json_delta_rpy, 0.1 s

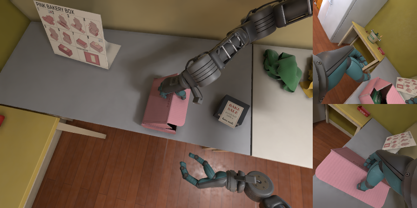R 559 46 962, -12 0 -99, 99 -4 -12, 64, tips 15 6 125, 21 85 125, 3 86 126, -13 85 122. L 470 292 962, 76 -60 -25, -58 -80 16, 30, tips 15 -25 124, 21 -69 126, 4 -69 125, -13 -69 122. Base. Camera 541 273 1545, 14 -29 -95, -98 -18 -9

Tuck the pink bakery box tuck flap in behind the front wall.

{"right": {"position": {"x": 0.6, "y": 0.3, "z": -1.3}, "rotation": {"roll": -0.1, "pitch": -1.8, "yaw": 0.0}, "grip": 0.63, "thumb": {"thumb_x": -0.1, "thumb_y": -3.2, "thumb_z": 0.0}, "index": {"index_x": -0.1, "index_y": -2.7, "index_z": 0.0}, "middle": {"middle_x": -0.5, "middle_y": -3.3, "middle_z": 0.1}}}
